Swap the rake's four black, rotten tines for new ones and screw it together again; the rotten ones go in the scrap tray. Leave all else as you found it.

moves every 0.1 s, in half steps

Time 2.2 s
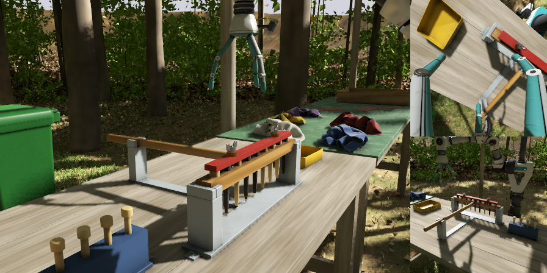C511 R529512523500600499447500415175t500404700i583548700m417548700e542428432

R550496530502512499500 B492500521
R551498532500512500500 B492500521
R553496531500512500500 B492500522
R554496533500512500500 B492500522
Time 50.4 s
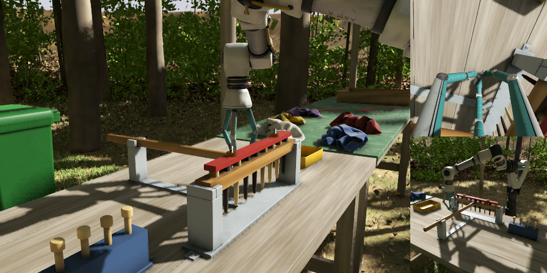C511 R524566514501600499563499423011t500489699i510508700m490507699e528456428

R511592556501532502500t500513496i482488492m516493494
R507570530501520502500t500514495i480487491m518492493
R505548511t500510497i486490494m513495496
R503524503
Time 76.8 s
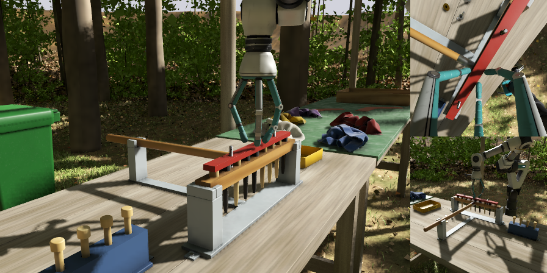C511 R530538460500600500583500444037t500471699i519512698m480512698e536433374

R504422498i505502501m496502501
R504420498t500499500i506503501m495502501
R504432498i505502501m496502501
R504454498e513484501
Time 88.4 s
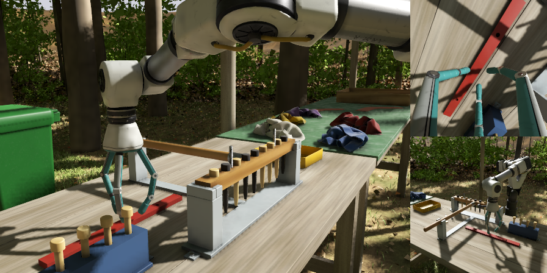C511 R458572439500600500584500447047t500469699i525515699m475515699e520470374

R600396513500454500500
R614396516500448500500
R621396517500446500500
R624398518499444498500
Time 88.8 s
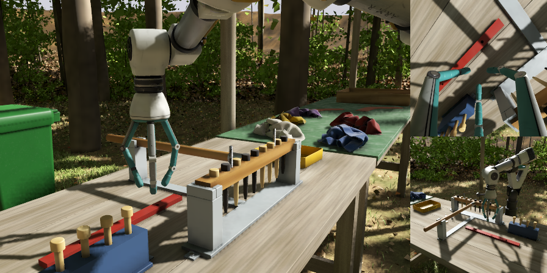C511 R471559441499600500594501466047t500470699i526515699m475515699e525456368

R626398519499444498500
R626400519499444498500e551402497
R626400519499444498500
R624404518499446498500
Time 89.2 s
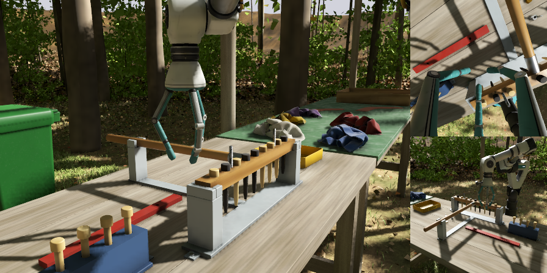C511 R492541445499600500600501499047t500470699i526515699m475515699e534440365

R615416518501452497500
R603434516502456499500
R608452516502458499500
R615464518499456498500
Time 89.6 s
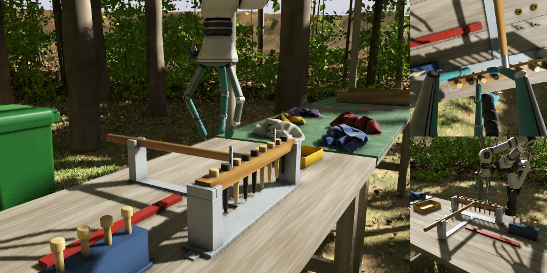C511 R509530448499600500597501524047t500470699i526515699m475515699e543428365

R608474516499460498500
R591480513499468498500
R560488507499480498500
R534492503
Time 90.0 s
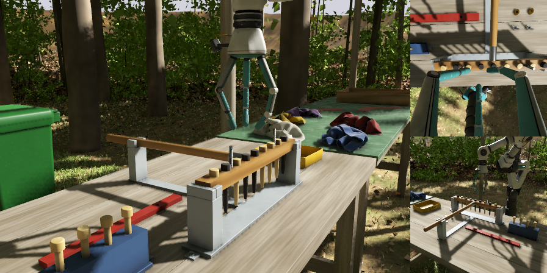C511 R524527450499600500591501542047t500470699i526515699m475515699e549420367

hold
R506496499500498500500
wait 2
R504498498
hold
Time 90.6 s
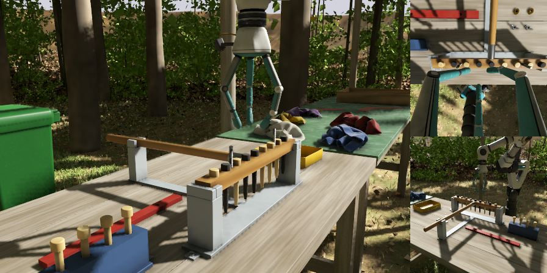C511 R526527450500600500590501544047t500470699i526515699m475515699e550419367

R502502499t500503500i498499500m502498500
R495524504502500499500t500505500i496497500m504497500
R489552509t500505500i496497500
R489580509t500505500i496497500m504498500
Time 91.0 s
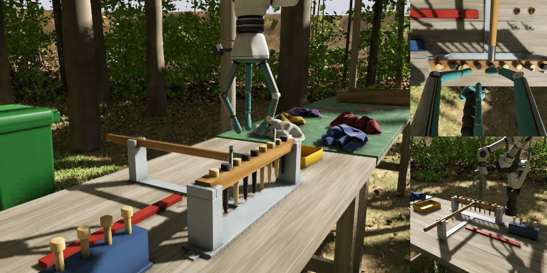C511 R524531451500600500590500544037t500475699i522512699m478513699e548420368

R492594508t500501500i498499500m501499500
R499584503t500505498i493496498m507496498
R503564501t500502500i498499500m501499500
R504538498t500503499i497498499m503498499
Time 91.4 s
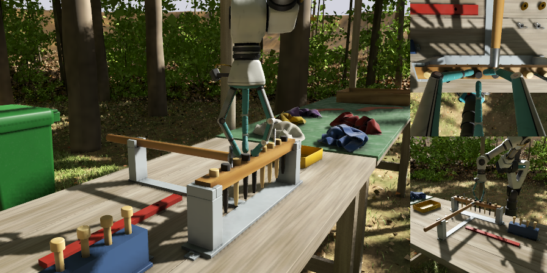C511 R524544452500600500590500544028t500479699i517510699m482510699e543424373

R504518498t500506499i493496498m507496498
Rt500499501i501501501m499501501
hold
hold
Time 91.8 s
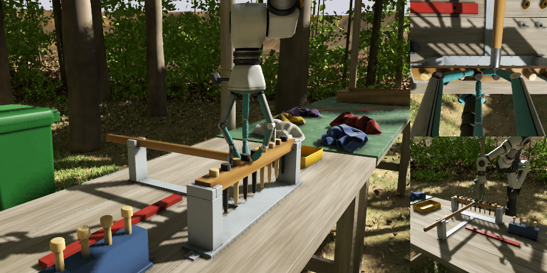C511 R524546452500600500590500544029t500479700i517510699m482510699e542425374

Rt500503500i498499500m502499500
Rt500505500i495497500m504498500
R504498498t500505500
Rt500505500i496498500m504498500
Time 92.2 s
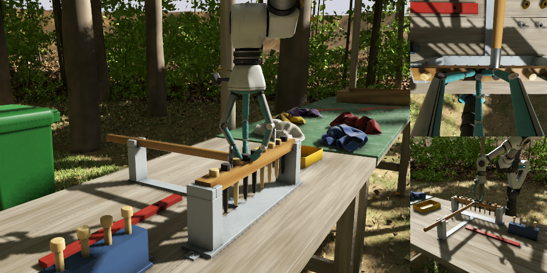C511 R524546452500600500590500544020t500484700i513508700m485509699e542425374

Rt500505500i495498500m504498500
R502494499t500501500i495497500m504497500
R504476498t500503499i496498499m503498499
R503452497t500509496i489494495m510494495
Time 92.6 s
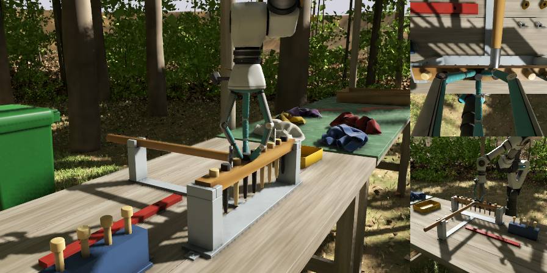C511 R524544452500600500590500544017t500485700i512507700m487507700e542425373

R501410497t500516494i483490492m517491492
R502376499t500516494i482489491m519489492
R505356502i482488492
R510352507500502500500
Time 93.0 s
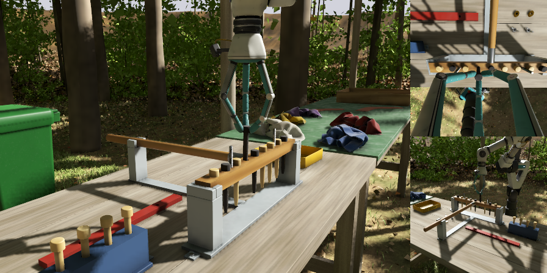C511 R523530452500600501590500544014t500487699i511507699m488508699e548421369

R520370526503508503500
R536394552505516507500t500514495
R553424586509524511500
R568446616511528515500
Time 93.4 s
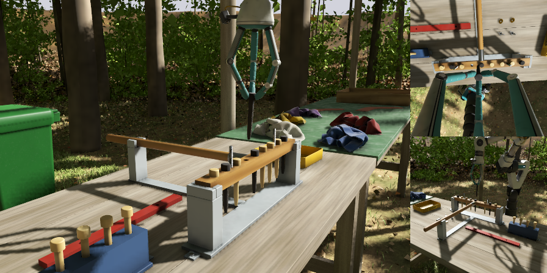C511 R528511461496600504593502536014t500487699i511507699m488508699e553416370

R579462636512530517500
R585472644511532519500
R586484646511532519500
R587496645511532519500
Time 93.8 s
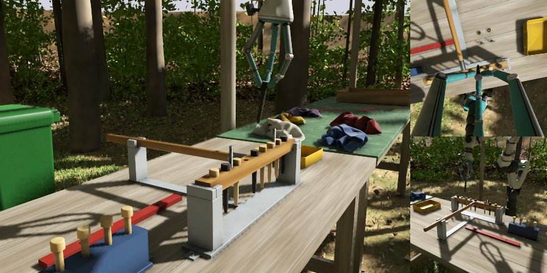C511 R540507484487599510597511521014t500487699i511507699m488508699e556410385

R587508645511532519500
R587520645511532519500
R587530643510532522500e518504641
R584538642510532522500e508520643
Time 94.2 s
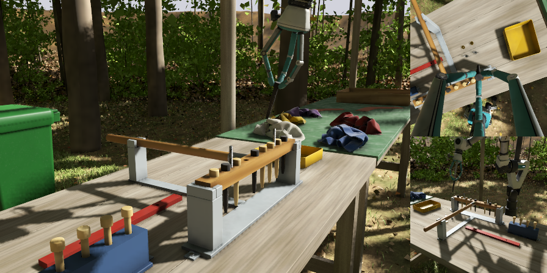C511 R551509504479596517598520507014t500487699i511507699m488508699e560407405

R583548640508532523500e492542646
R582556639508532523500e481564650
R582564637508530523500e484576653
R581570635506530524500e496586655
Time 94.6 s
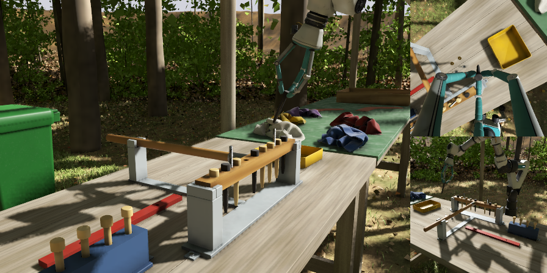C511 R564519530470592524594533489014t500487699i511507699m488508699e558415427

R580572633507530525500e502598654
R582572632505530526500e514606653
R580572633505530526500e522618650
R579574631505528526500e539620644
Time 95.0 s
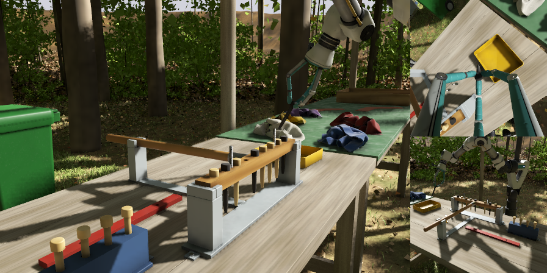C511 R575530551462587531585546475014t500487699i511507699m488508699e560429450

R578576629503528527500e545632638
R573576623503526527500e551638626
R561572600502522525500e544630601
R545566572503518521500e542604576
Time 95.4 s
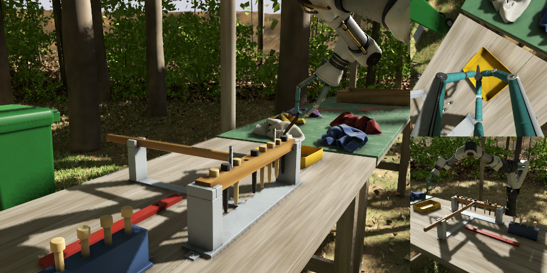C511 R585542570455581537574557465014t500487699i511507699m488508699e566449470

R528544538e529568546
R514522516
hold
hold
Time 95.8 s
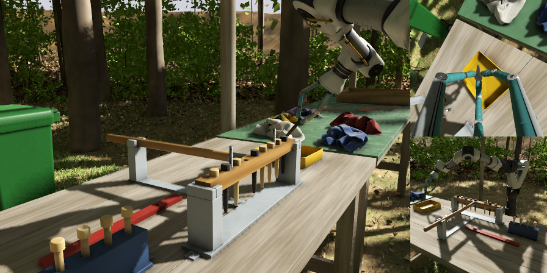C511 R587546574453579539571560463014t500487699i511507699m488508699e569456475

hold
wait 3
R499496498
hold
Rt500513496i482488492m518488492
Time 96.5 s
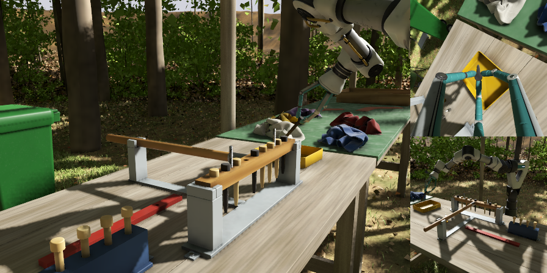C511 R587546574453579540571560463014t500487699i511507699m488508699e569456474

hold
hold
R502520499
R502544499
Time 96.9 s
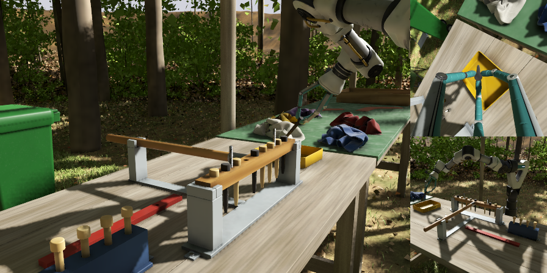C511 R587546574453579540571560463014t500486699i511506699m488507699e569456475

R504572498501498502500
R505584498
R507584495
R507572495502498499500
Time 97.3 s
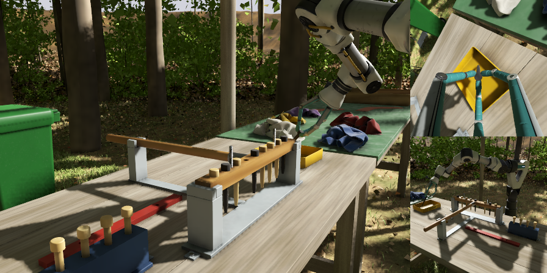C511 R587560574452579539570561464014t500486699i511506699m488507699e572461478

R508562492
R506550493e506544515
R506538493
hold
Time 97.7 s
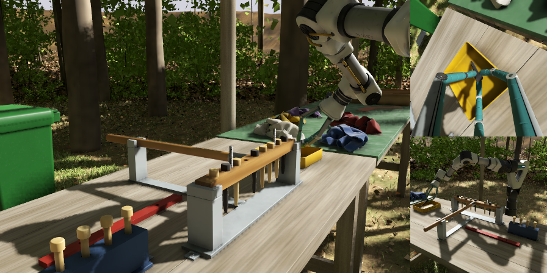C511 R588567574452579539571561465014t500487699i511502699m487509700e573466479

Ri482495493m519485491
hold
Ri481497493m519484491
hold
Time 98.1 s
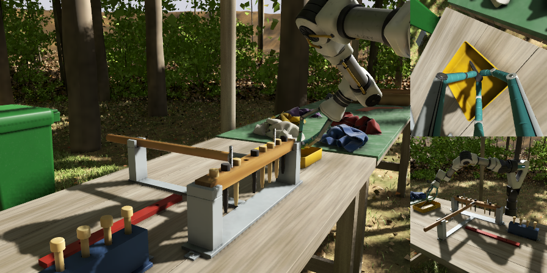C511 R588568573452578540571561465014t500488698i510504699m485509700e573467480

hold
hold
Rt500505499i491498497m511493496
R502496499t500499500i500499500m501500500
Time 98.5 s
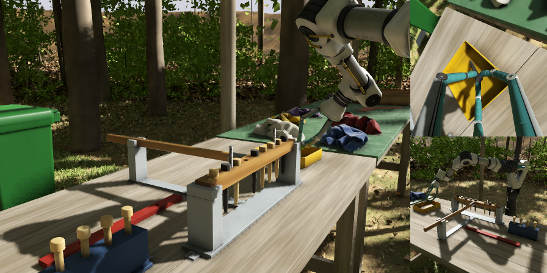C511 R588568573452579539571561465015t500488698i510505699m483508700e573467480

Ri501500500m500501500
Rt500498500i502501500m500501500
Rt500498500i502501500m499501500
Rt500497500i502501500m498501499
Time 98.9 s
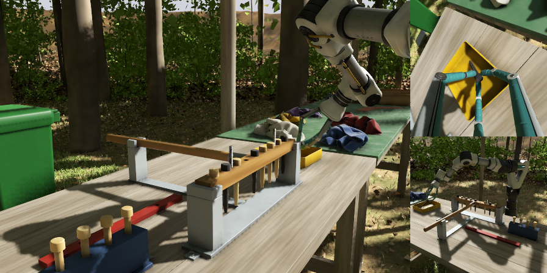C511 R588568574453579539571561464020t500486698i512505699m482510701e573467480

Rt500494500i506504500m497502499
Rt500495501i505505500m499501499
Rt500496501i504504500m501500500
R504484494t500498501
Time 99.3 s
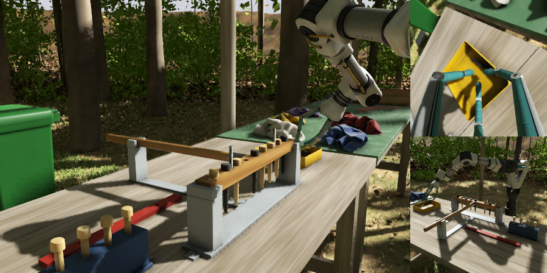C511 R588568574453579539571561464029t500480699i518510699m481511700e573467479

R510458489
R515424485500496496500
R517390484501488487500
R509380481501484482500
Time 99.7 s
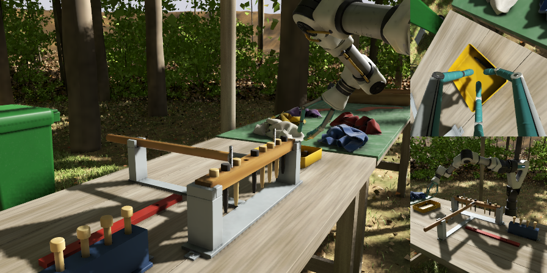C511 R591557572454580538574558467029t500479699i518510699m481511700e570464477

R496392471500482480500
R477414447498482481500
R454434415499478478500
R435448386499476477500
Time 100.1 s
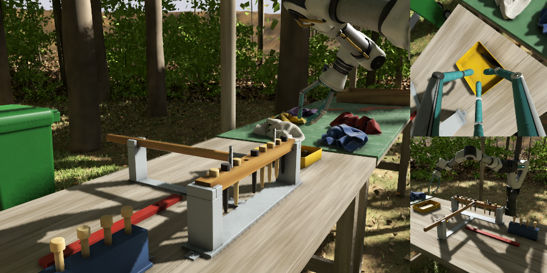C511 R587544563460585534583550475029t500479699i518510699m481511700e562456470

R423458368497472473500
R418464357497470473500
R417466355494470472500
R417468355495470474500
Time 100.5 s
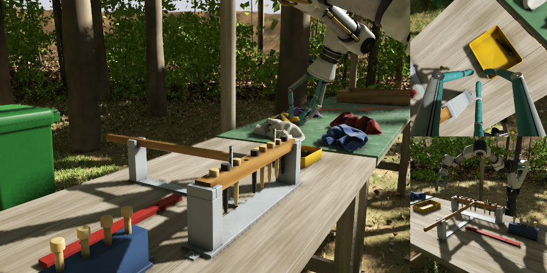C511 R575539542468591528592536488029t500479699i518510699m481511700e547446452

R417468355493468475500
R417468355493468475500
R417468355491468475500
R417468355491468475500
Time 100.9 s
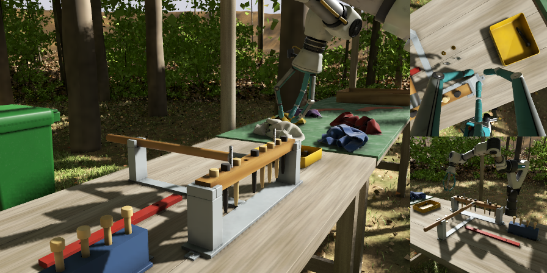C511 R562534519477595520597523503029t500479699i518510699m481511700e534443429

R417468355490468476500
R418470357490468478500
R418474357489466479500
R419482354489466479500
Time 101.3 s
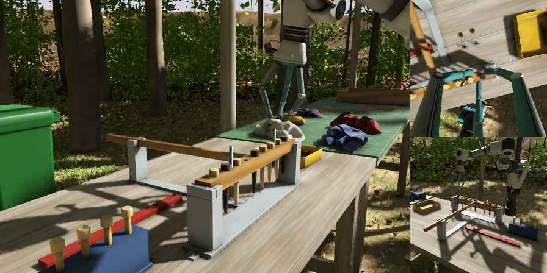C511 R549530496486598513597512519029t500479699i518510699m481511700e527443404

R419490354487466480500
R419498354487468480500
R420504356485468480500
R426514371486472484500
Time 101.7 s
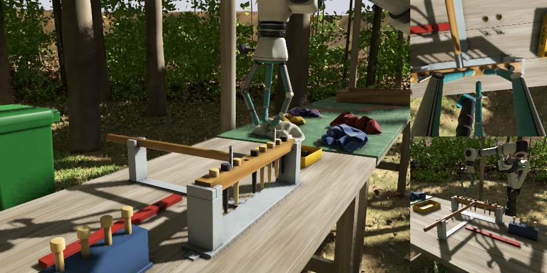C511 R536530473496600504593503536029t500479699i518510699m481511700e526446381

R440528393490478487500
R461546425492484492500
R479566457
R492572482
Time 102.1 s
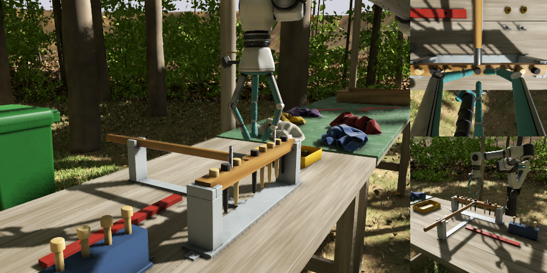C511 R530538461500600500590500544029t500479699i518510699m481511700e527451369

R499564494
R502544499
R504524498
R504510498
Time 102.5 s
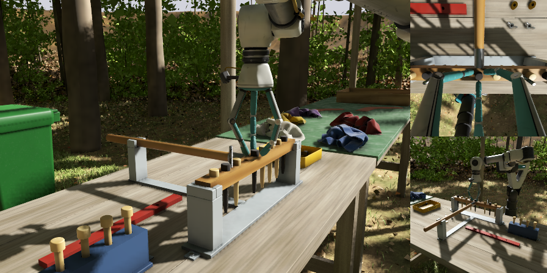C511 R529545461500600500590500544029t500479699i518510699m481511700e525455370

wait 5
R504498498
hold
hold
R506498499t500505500i496498500m505497499
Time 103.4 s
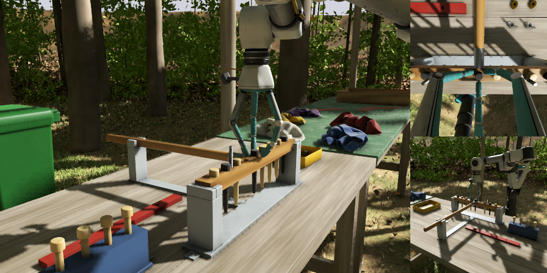C511 R530546461500600500590500544029t500479700i518510699m481511700e525455370

hold
Rt500505500m505497500
R504496500t500505500i496498500m504498500
Rt500505500m504498500
